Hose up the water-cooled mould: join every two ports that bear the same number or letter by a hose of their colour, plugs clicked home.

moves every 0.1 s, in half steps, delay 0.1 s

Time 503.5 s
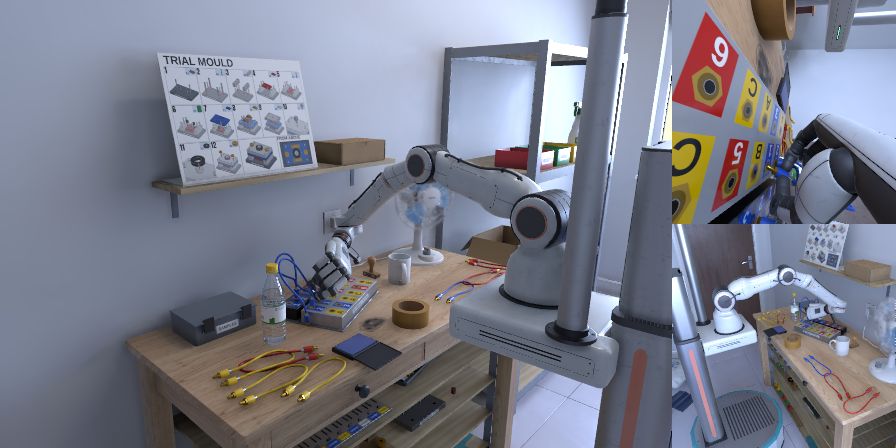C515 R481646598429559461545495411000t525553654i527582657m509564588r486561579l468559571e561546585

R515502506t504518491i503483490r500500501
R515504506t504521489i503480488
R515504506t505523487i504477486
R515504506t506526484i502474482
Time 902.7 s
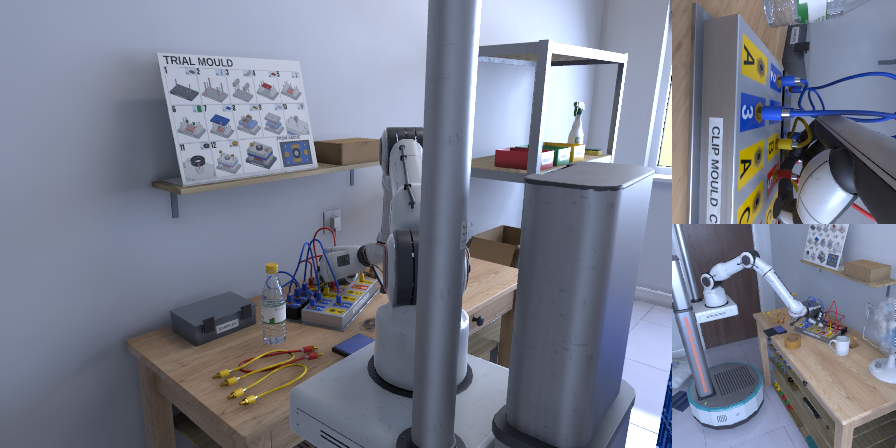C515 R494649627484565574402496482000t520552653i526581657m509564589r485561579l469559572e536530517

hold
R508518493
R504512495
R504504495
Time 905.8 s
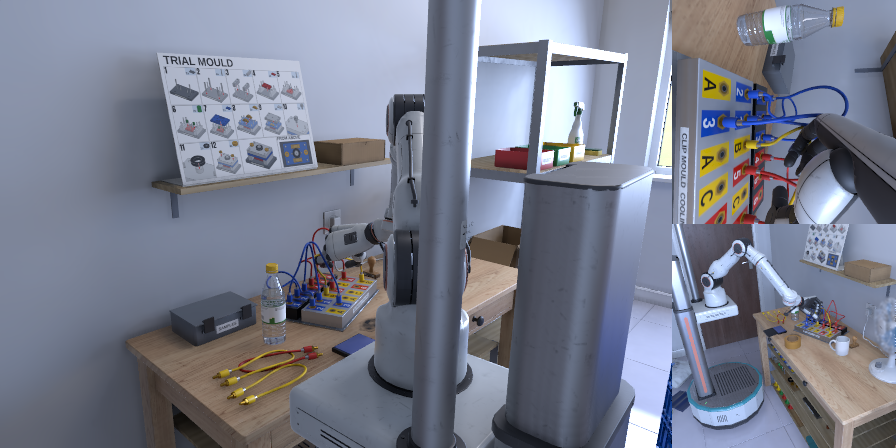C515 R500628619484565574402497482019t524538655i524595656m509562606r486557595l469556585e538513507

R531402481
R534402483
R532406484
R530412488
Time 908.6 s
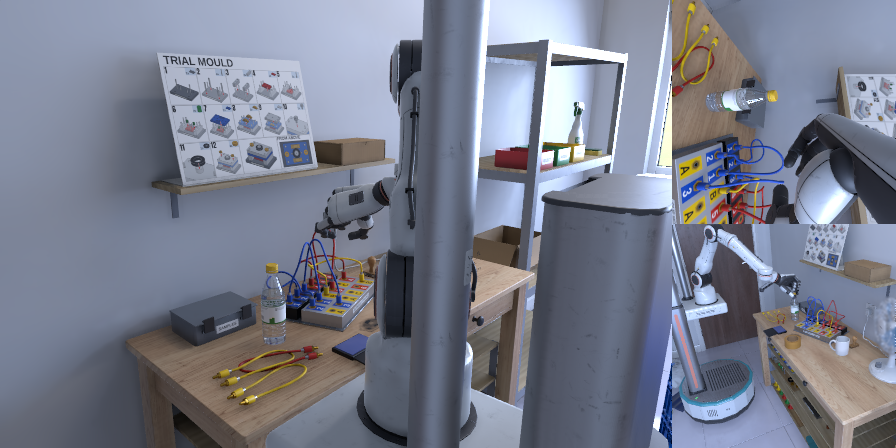C515 R501596578485574565401491488013t524542654i525591655m509562604r486557593l470556584e535493459

R463498424466512509500t501512495i502488495m500500497r500501497l500500498
R464498426466512509500t500499500i500500501m500500501r500501500l500499500
R464498426467512511500t501506498i501493498m500501499r500500498l500500499
R463500424466512512500t500494503i499506503m500501503r500500502l501500502
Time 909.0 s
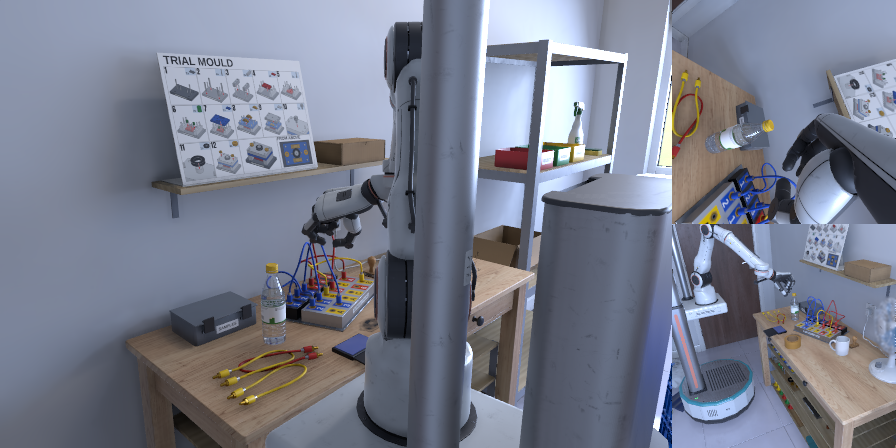C515 R493597561484587547402482501007t525546652i525587655m509561604r486557592l470555583e532487451

R462500423466512512500
R463500424467512511500
R463498424467512511500
R464498426466512512500
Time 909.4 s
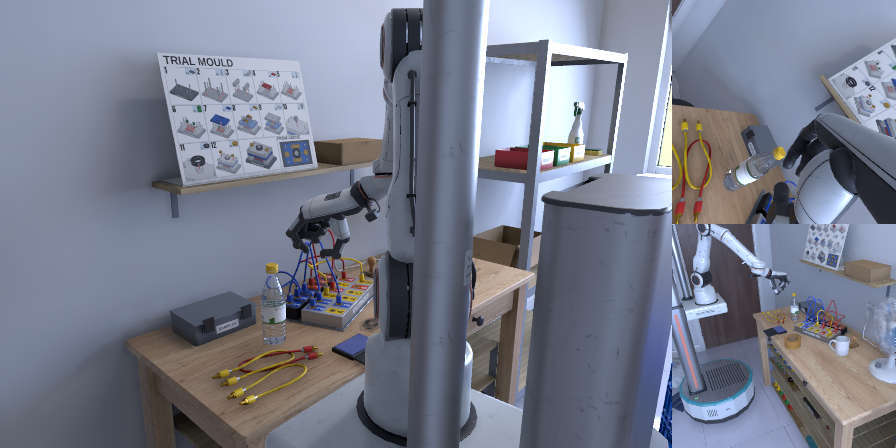C515 R484598543481595526404476516012t525543654i525591656m509562606r486557594l470556585e530484443

R466500425466512512500
R466500425467512511500
R463500424467512511500
R464502426467512511500
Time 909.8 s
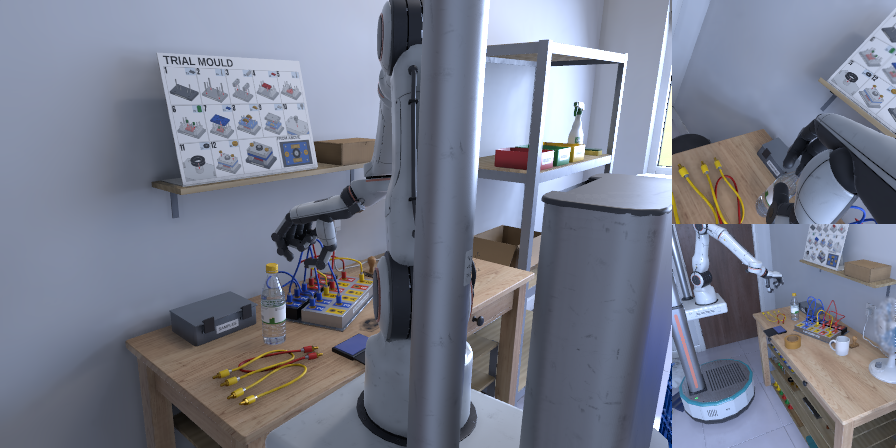C515 R476598526474596504409474532013t525543654i525591656m509562606r486557594l470556585e528482437

R466506425466510512500
R466514425466510512500
R467530427467512511500
R468550429469512510500
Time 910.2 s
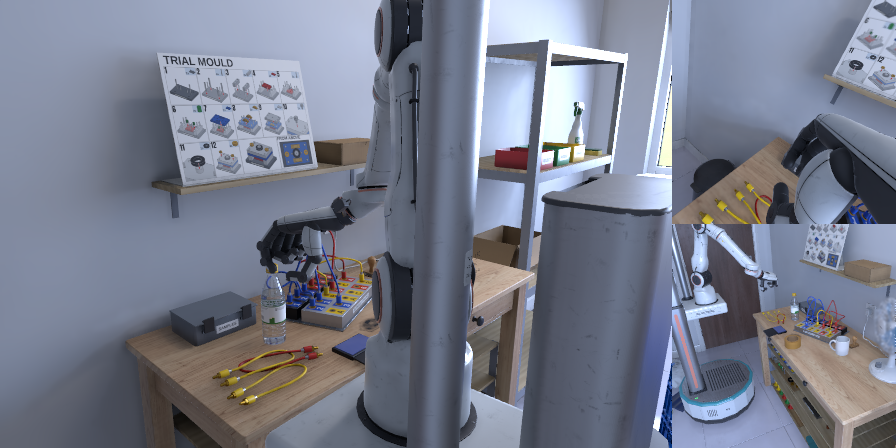C515 R467600508465592482415477547013t525543654i525591656m509562606r486557594l470556585e527481433

R471572439473510508500
R476586449477508508500
R482594460482506505500
R487600468487506505500
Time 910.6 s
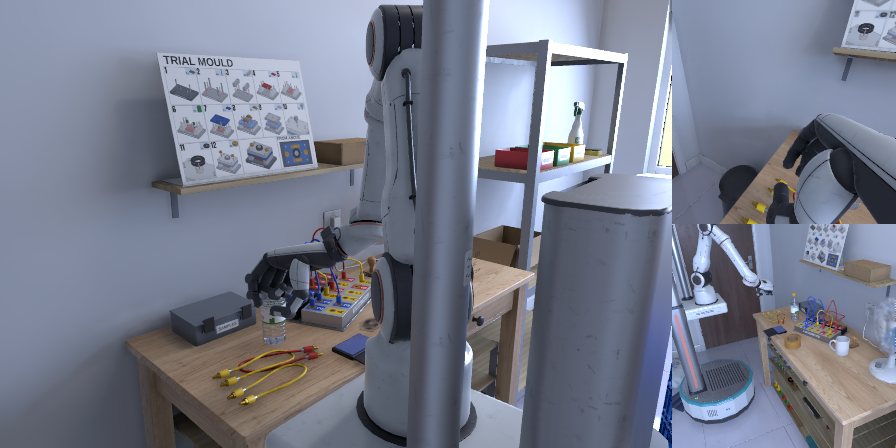C515 R461616494458585467420483557013t525543654i525591656m509562606r486557594l470556585e525483441

R492598477490504503500
R496598484494502501500
R498586492
R501574497
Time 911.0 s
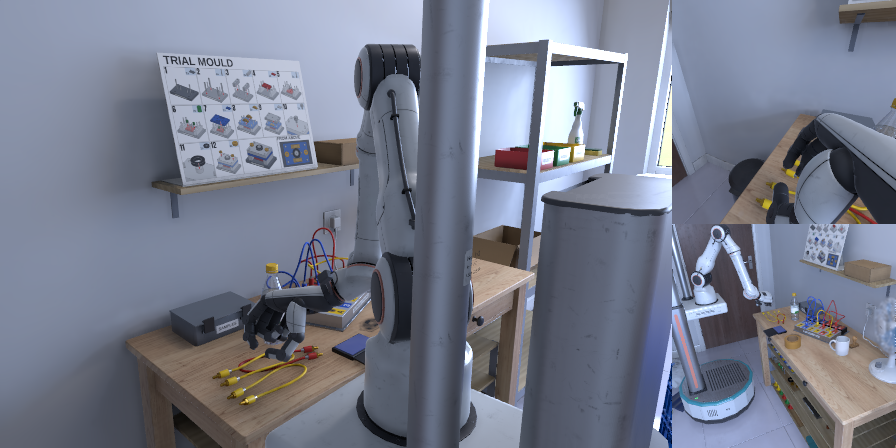C515 R459637490456581462421485560013t525543654i525591656m509562606r486557594l470556585e521494461

R502556499
R502542499
R502522499
hold
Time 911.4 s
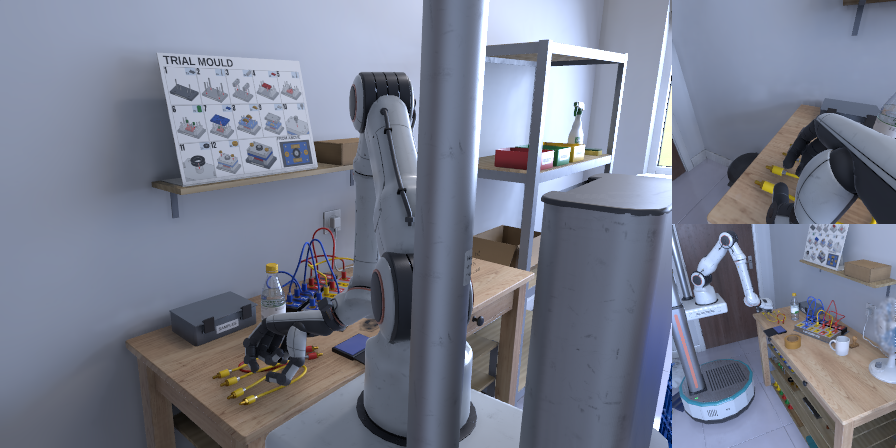C515 R459649490456581462421485560013t525543654i525591656m509562606r486557594l470556585e519504473

hold
hold
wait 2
R500498500
R501500502
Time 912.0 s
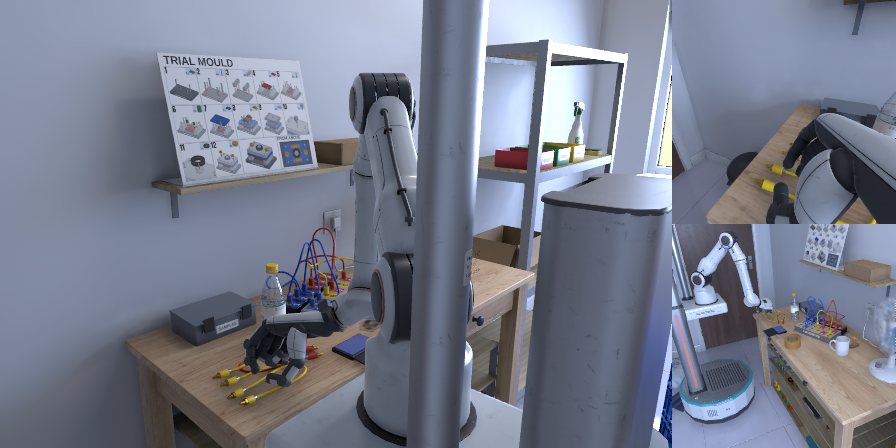C515 R459649490456582463421485560013t525543654i525591656m509562606r486557594l470556585e519505473

hold
hold
hold
R490512490
R479528479502500499500
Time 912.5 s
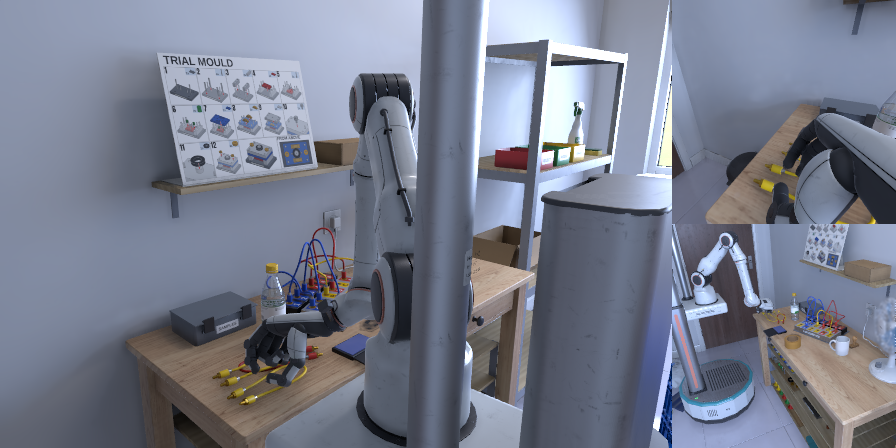C515 R459649490456582463421485560013t525543654i525591656m509562606r486557594l470556585e519505473

R479536478
R480534481502500499500
R488530486
R492526490
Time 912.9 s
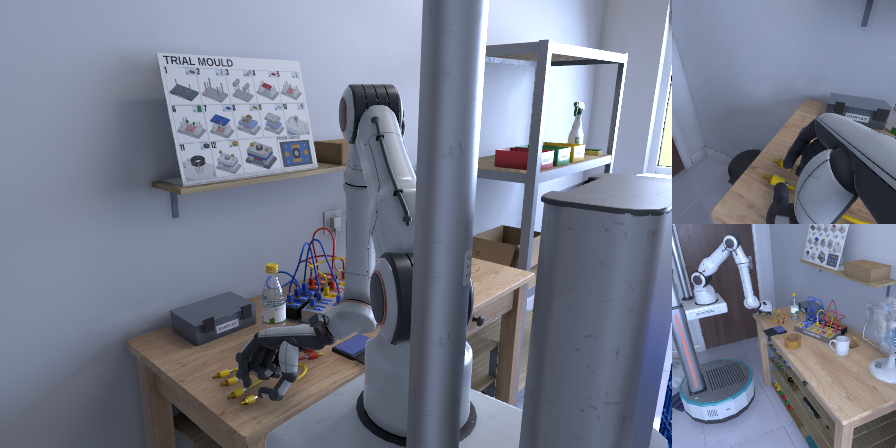C515 R454657486456582463421485560013t525543654i525591656m509562606r486557594l470556585e515510477

R495520496
R498516496
hold
Rt499499501
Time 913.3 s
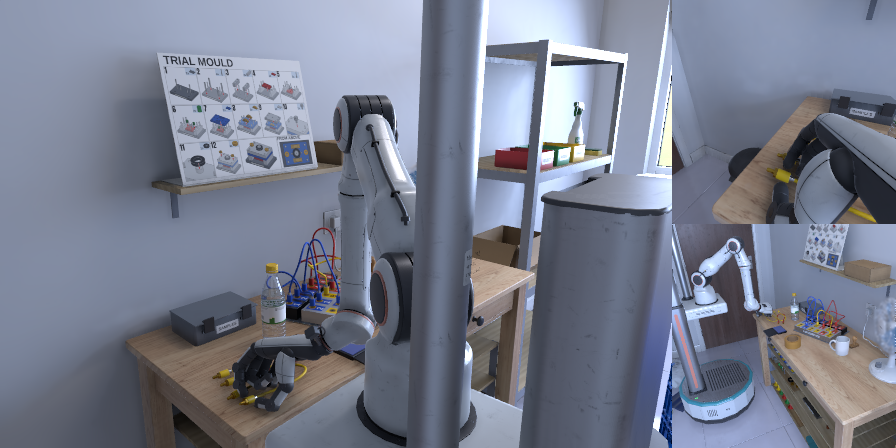C515 R453661485456582463421485560012t525543654i525591656m509562606r486557594l470556585e513514480

R499506498
Rt498499502
Rt498502502i499498501
R499504498t499504501i500496501
Ri500495500
R499504498t499503500i501495500
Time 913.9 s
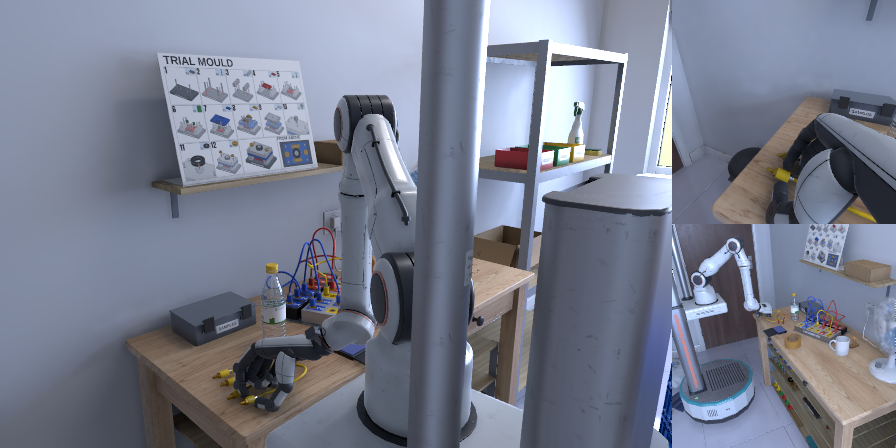C515 R453661485456582464421485560009t526545655i525589657m509562606r486557594l470556585e513514479

Rt499502500i501495500
Rt499502500i500495500
Rt499503500i500495500
Rt499503500i500496500
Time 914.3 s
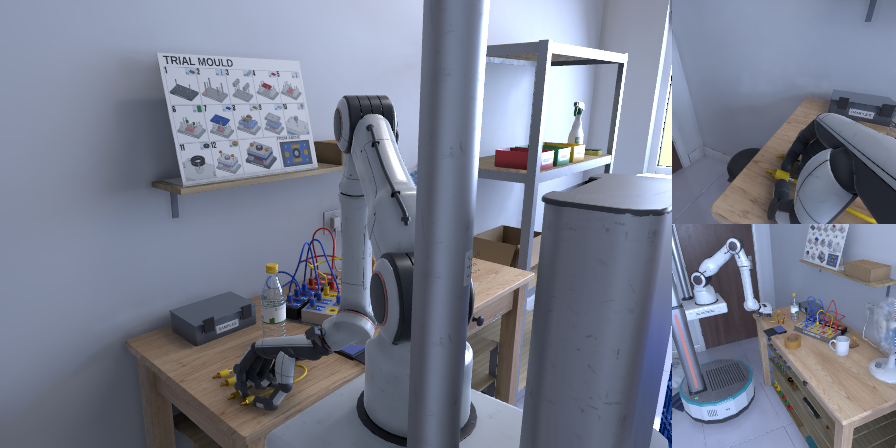C515 R453661485456582464422484560003t525548655i526583656m509562606r486557594l470556585e513514480

Rt500504500i500501500
Rt500501499i500499499m500500499r500500499l500500499
Rt500502498i500497498m500500497r500500497l500500497
Ri500496499m500500495r500500496
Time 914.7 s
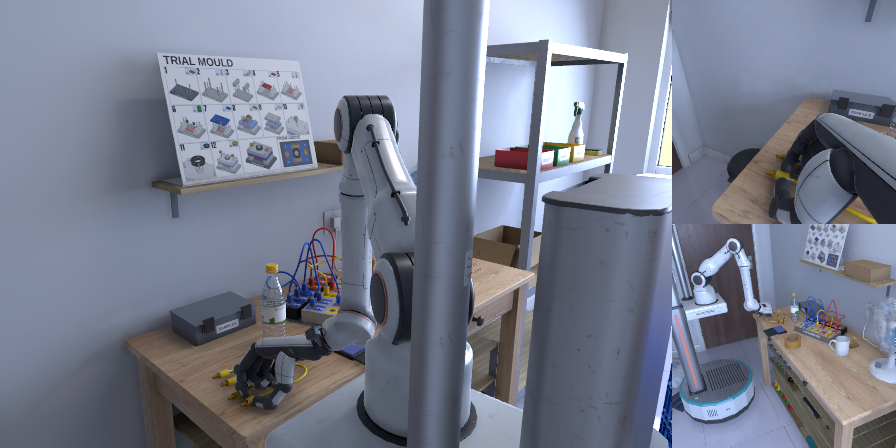C515 R453661485456582464422484560000t525550655i526582656m509562606r486557594l470556585e513514480

R498502496t500503499r500500496l500501497
R499494498m500500497r500501497
R501486497l501500498
R501474497t500504499i500496499m500500498l501500499
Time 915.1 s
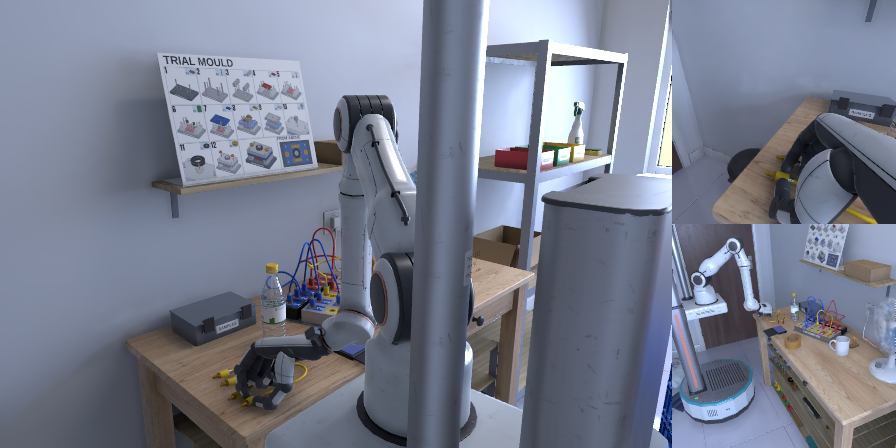C515 R453660485456582464422484560000t525550654i526580656m509562600r486558589l469557581e513513479

R499468498i501496498m500500497r500501497l501500498
R499478498t501505498i501495498m500500496r500501496l500501497
R502492499t501506497i501494497m500500496r500501496l500501497
Ri501495498m500500496r499501496l500501497
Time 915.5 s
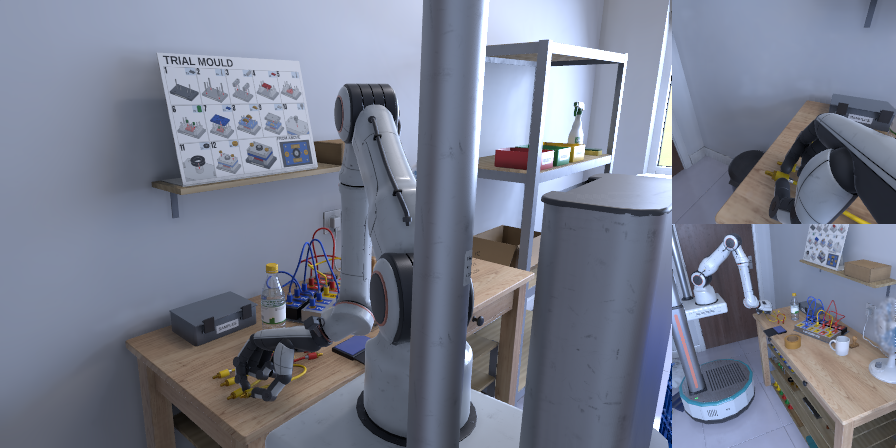C515 R453655485456582464421485560000t525550655i526580656m509562597r486559586l470557578e513509476

Rm500500496r499501496l500501497
R500496500t500507497i501493497m500501496l500501497
R502482504t500509497i501492496m500501498r500501499l501500499
R505464509t501509496i502491495m500500501r500500501
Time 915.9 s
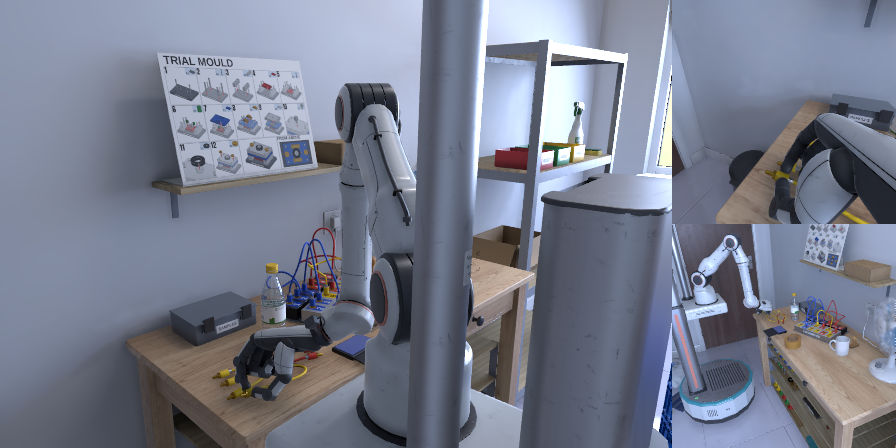C515 R453655485456582464421485560000t525550654i526580657m509563592r485560581l469559574e513509475

R509450516t501510496i502490495l501500501
R509442520t501511495
R511442528i502489495m500500501r500500501l500500501
R513446532t501512495i502489494m500500502r500500501
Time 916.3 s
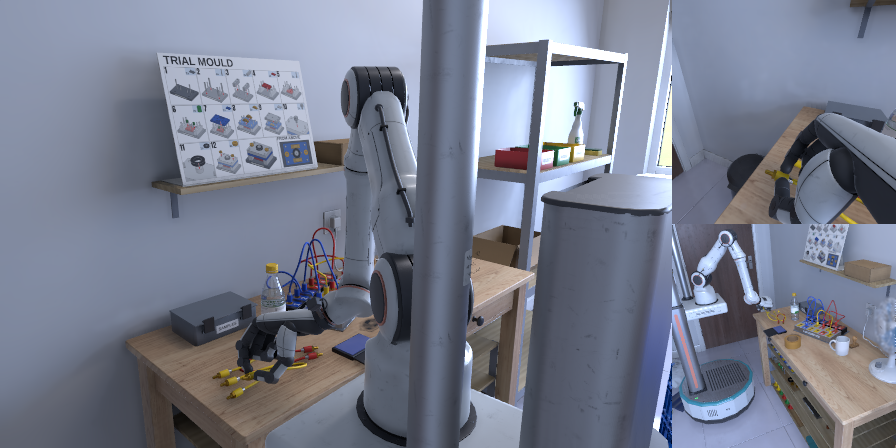C515 R454646488456582464421485560000t525551655i526580657m509563593r486559582l469558575e517501469

R515448535t501512494i502488493r500500502l501499501
R516448537t501513494i502487493m500500502l501499502
R517450539
R517450539499500503500t501514493i503486492
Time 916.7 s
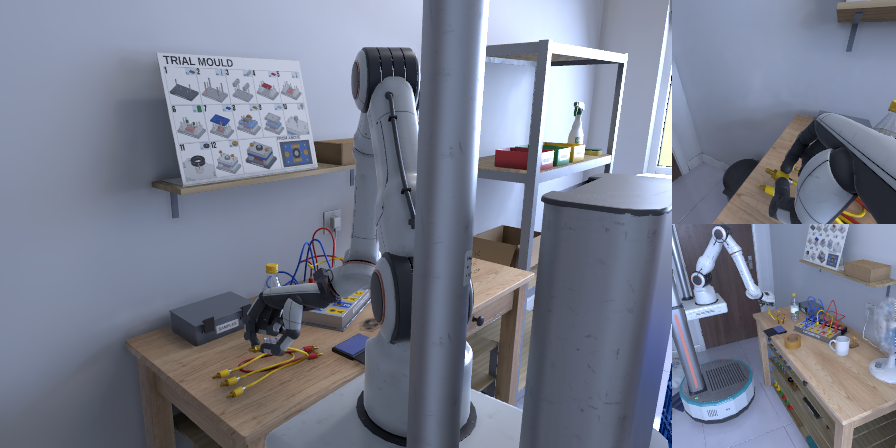C515 R457634496457582464421485560000t525551655i526580657m509563595r486559584l469558576e521495462

R515450540
R514450538t501515493i502485492
R516452537
R517452539t501516492i503484491
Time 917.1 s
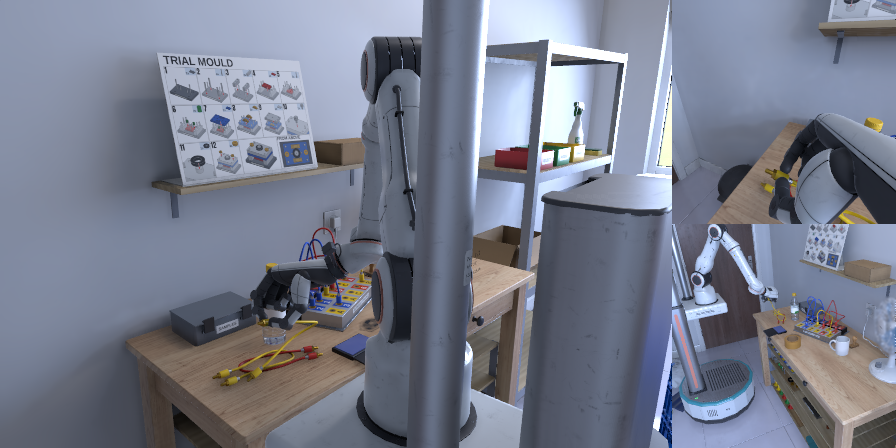C515 R461623505456582463422484560000t525551655i526580657m509563595r486559585l469557577e524491457

R517452539t502517492i504484490
R515450540498500501500t502517491i504483490m500500498r500500498l500501498
R514450538t501515493i500485491m500500496r500501496l500501497
R516450537
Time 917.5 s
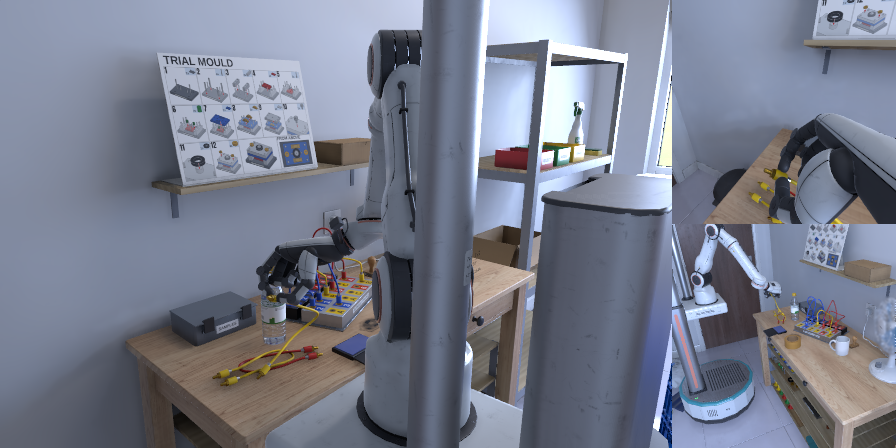C515 R465613514456581463422485560000t524551655i534579658m509563595r486559584l469558577e526490455

R516450537t504515493m500501497r500501497l500501498
R516448537t506518490i504482488m500501498
R516448537t505520489i504481488m500501498l501501499
R514448538t504521489i504480488m500500499
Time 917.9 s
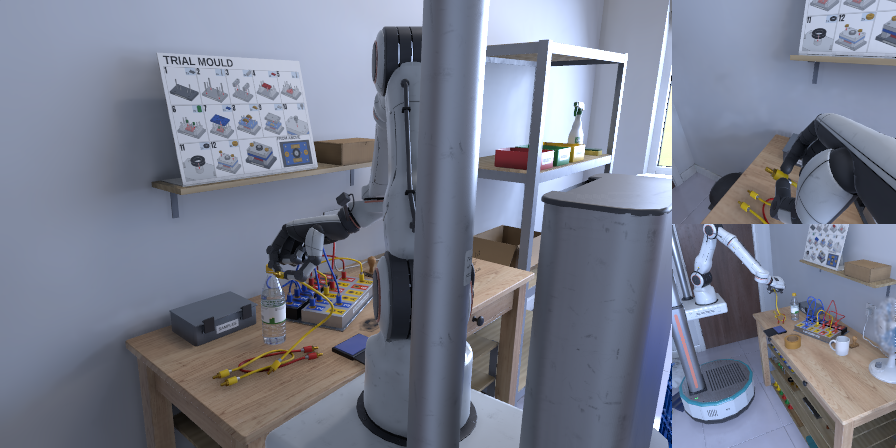C515 R468602522456581462421485560000t524551655i526580657m509564590r486560580l469559573e528489453

R515448535m500500501l501500500
R514448533t503522488i503480487r499500501l501499501
R513448532i503479487m500499502
R513446532t504523487i503479486r500500501
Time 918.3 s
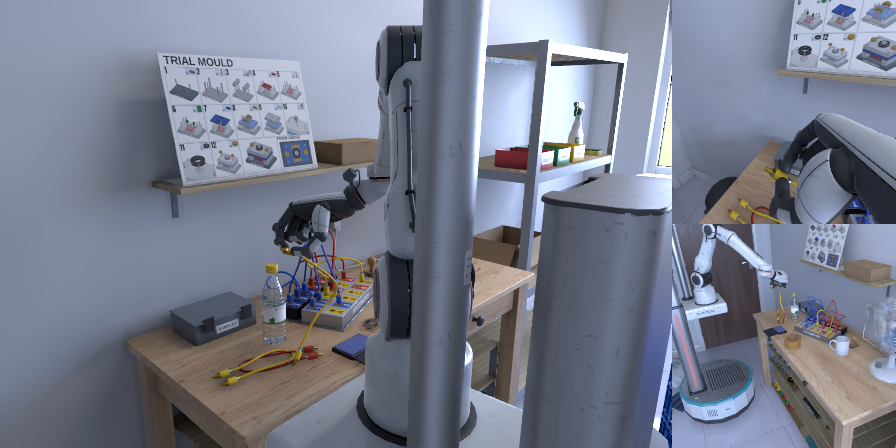C515 R471591530456581462421485560000t525551655i528579657m509564590r486560580l469559573e529488453

R513444532i503478486l500500501
R512446530t505524487i505478486
R511452524t504525486i505478485
R507462517
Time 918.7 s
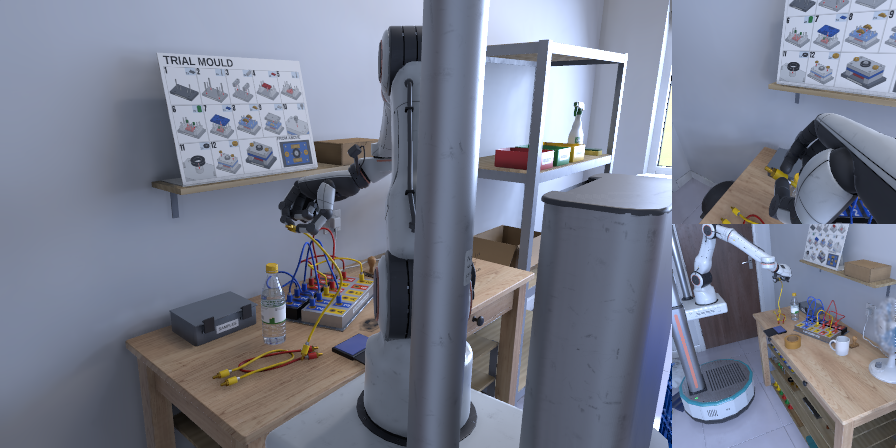C515 R474579538456582463422485560000t525551655i526579657m509563592r486560582l469559574e530489453

R505476509t504526485i505477485l501500500
hold
Rt504527484i505476484
hold
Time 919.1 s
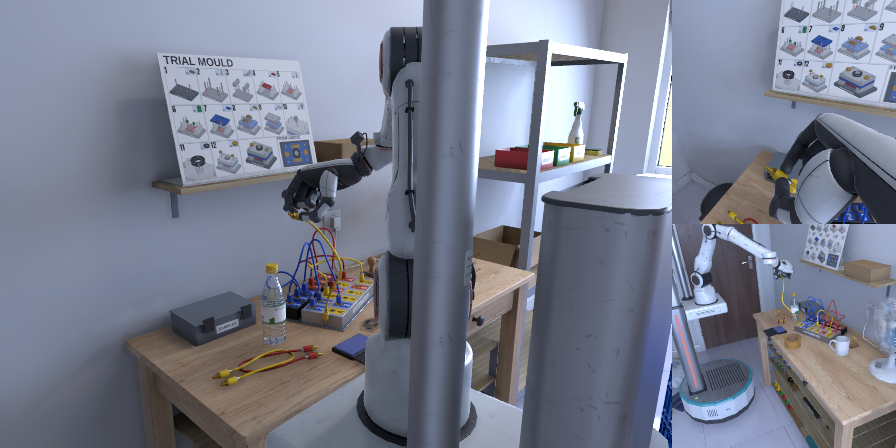C515 R475574541456582462421485560000t525551655i526579657m509563592r486560582l469559574e530489453

Rt504528484i505475483m500501499r499500499l500500499
hold
Rt504529483i505474482
hold
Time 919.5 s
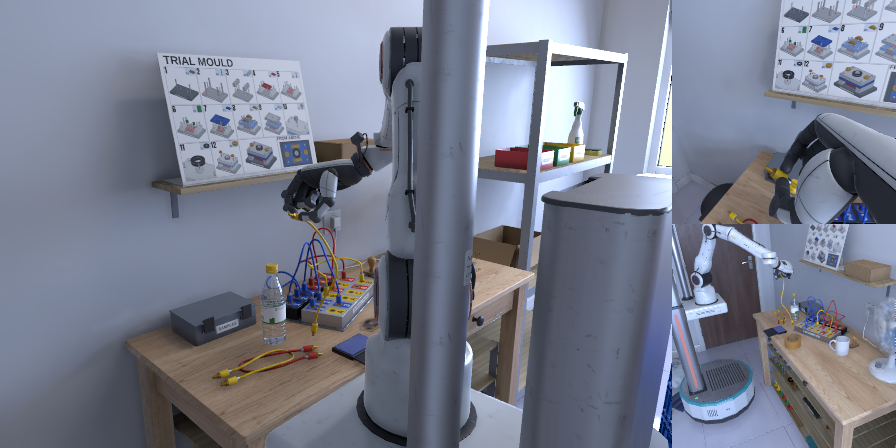C515 R475574541456581462421485560000t525551655i526579657m509564591r485560581l469559574e530489453

Rt505530482i506473481m500500499r500501499
hold
hold
Rt505531481i507472480l501500499
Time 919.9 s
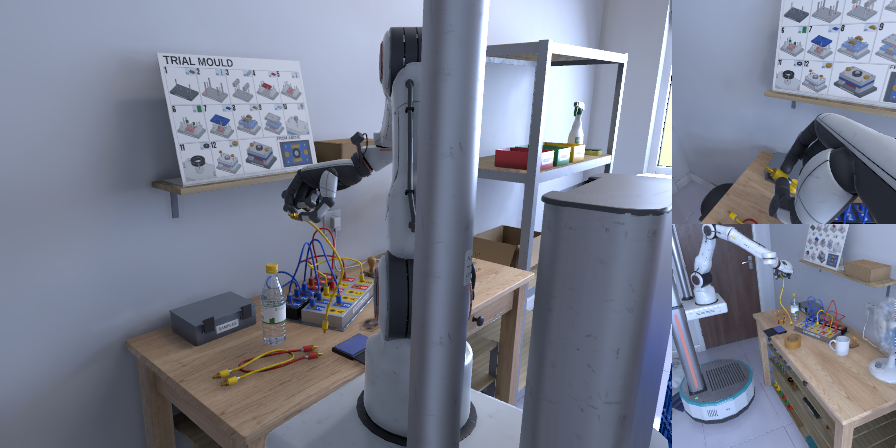C515 R475574541456581462422485560000t525551655i526579657m509564590r485561580l469559573e530489453

hold
hold
hold
hold
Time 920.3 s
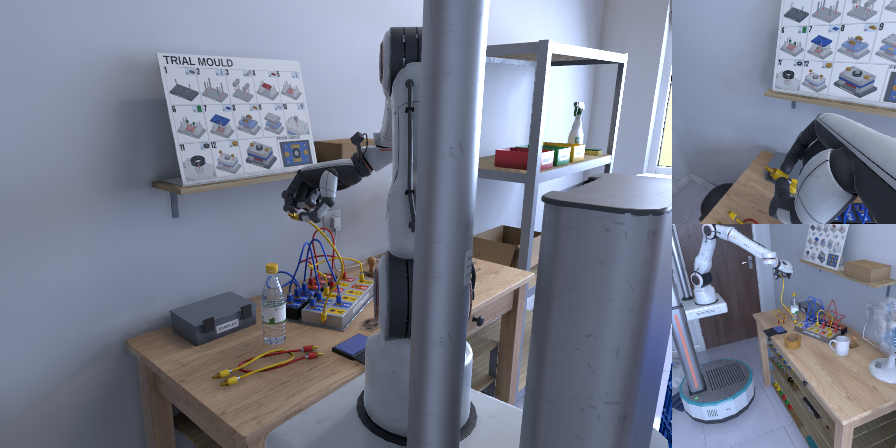C515 R475574541456581462422485560000t525551655i526579657m509564590r486561580l469559573e530489453

hold
hold
hold
hold
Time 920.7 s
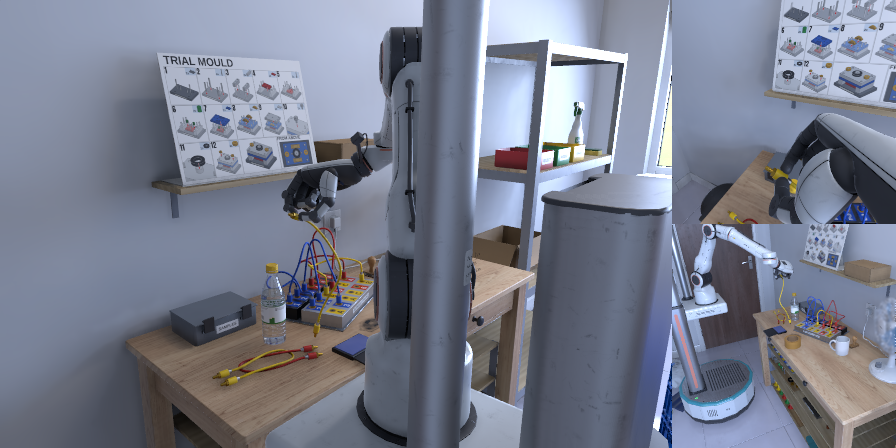C515 R475574541456581462422485560000t525551655i526579657m509564590r486561580l469559573e530489453

hold
hold
hold
hold
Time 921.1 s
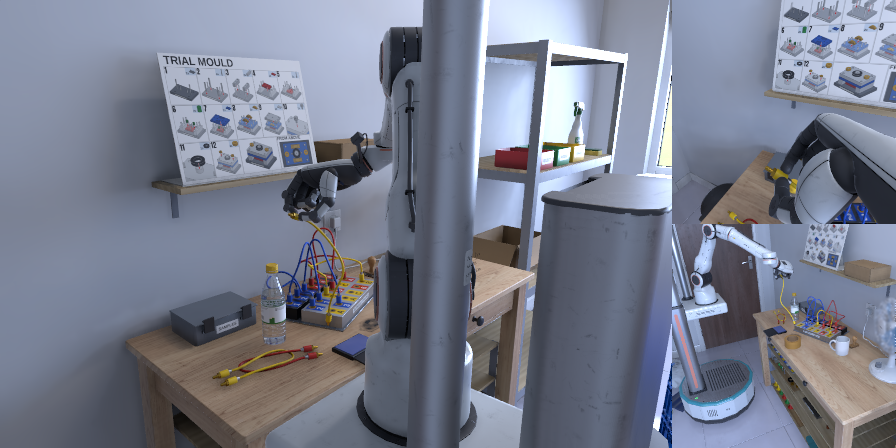C515 R475574541456581462421485560000t525551655i526579657m509564590r486561580l469559573e530489453

hold
hold
hold
hold
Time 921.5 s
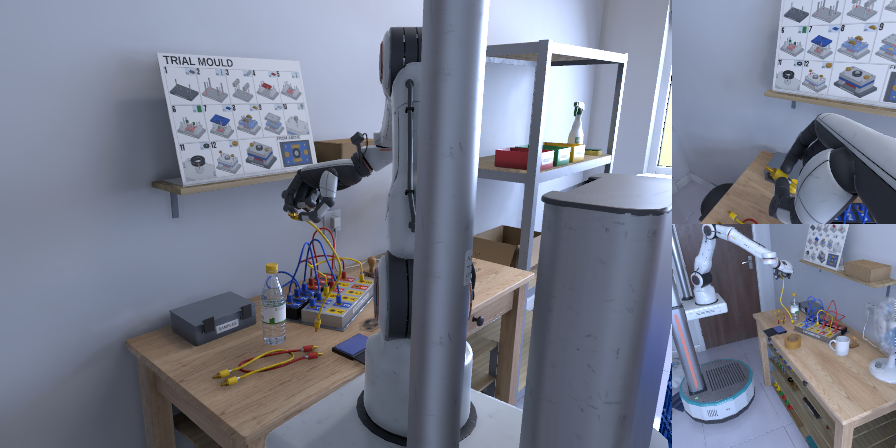C515 R475574541456581462422485560000t525551655i526579657m509564590r486561580l469559573e530489453

hold
hold
hold
hold
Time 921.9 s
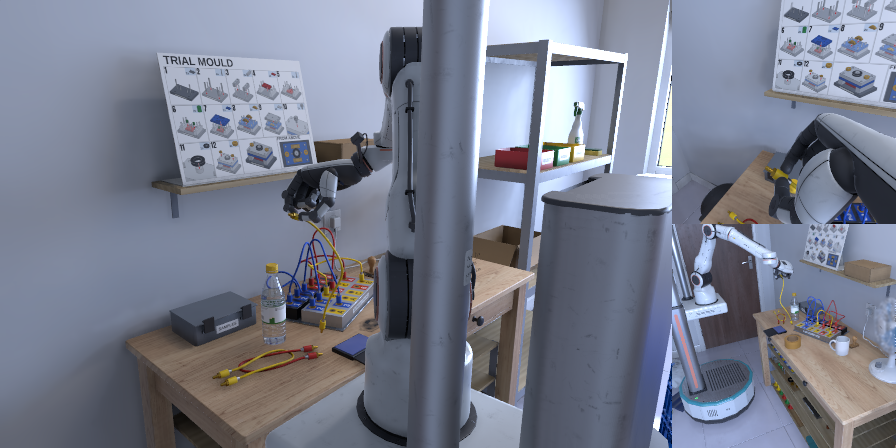C515 R475574541456581462422485560000t525551655i526579657m509564590r486561580l469559573e530489453

hold
hold
hold
hold
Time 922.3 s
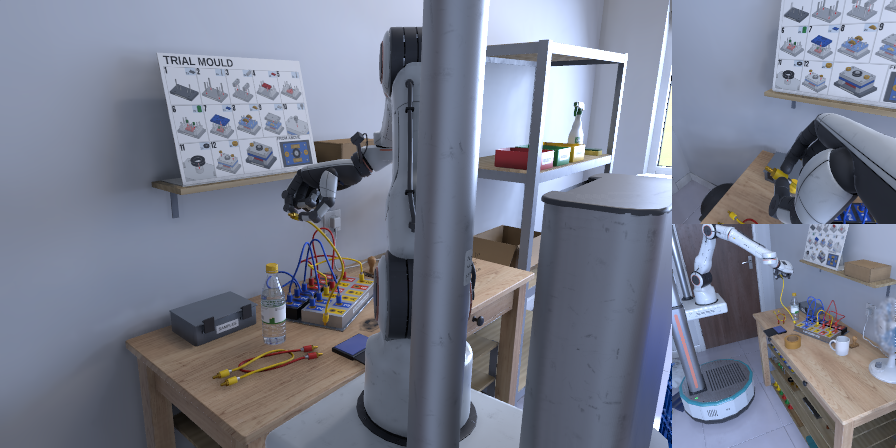C515 R475574541456581462421485560000t525551655i526579657m509564590r486561580l469559573e530489453

hold
hold
hold
hold
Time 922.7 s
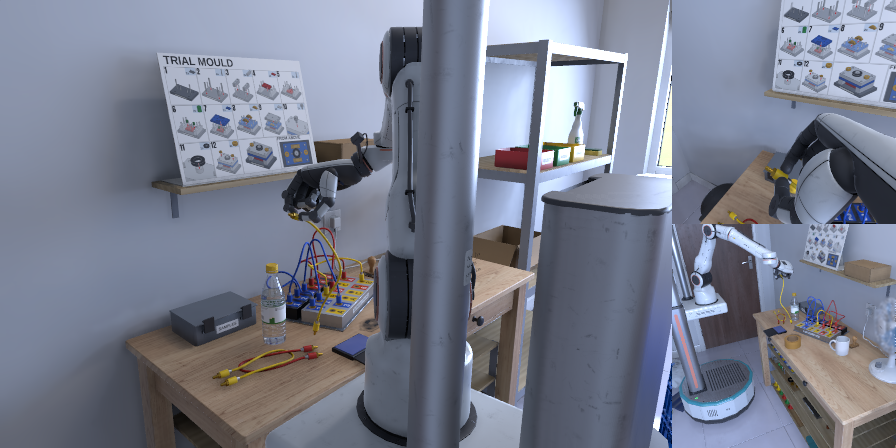C515 R475574541456581462422485560000t525551655i526579657m509564590r486561580l469559573e530489453

hold
hold
hold
hold
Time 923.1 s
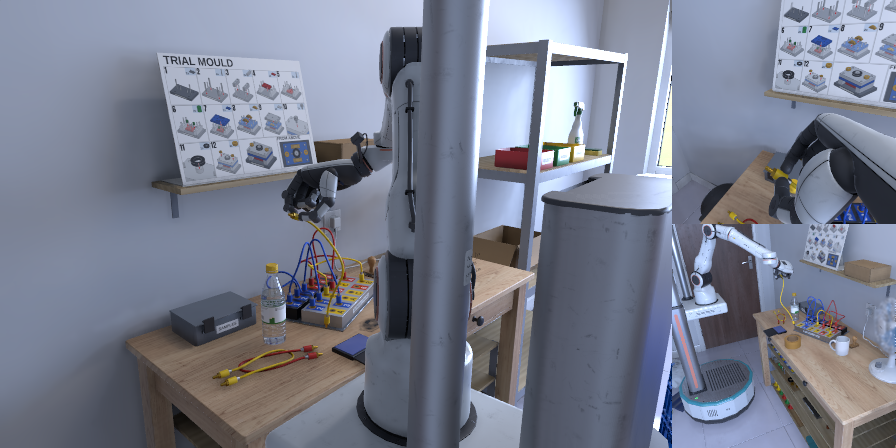C515 R475574541456581462421485560000t525551655i526579657m509564590r486561580l469559573e530489453

hold
hold
hold
hold
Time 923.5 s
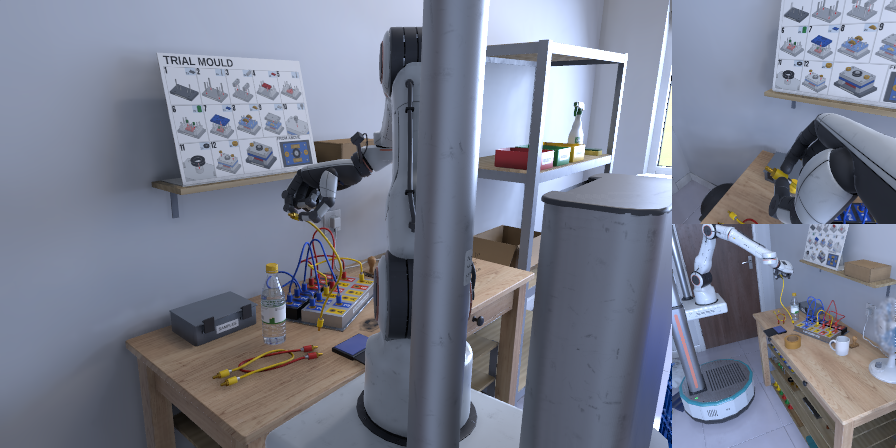C515 R475574541456581462422485560000t525551655i526579657m509564590r486561580l469559573e530489453

hold
hold
hold
hold
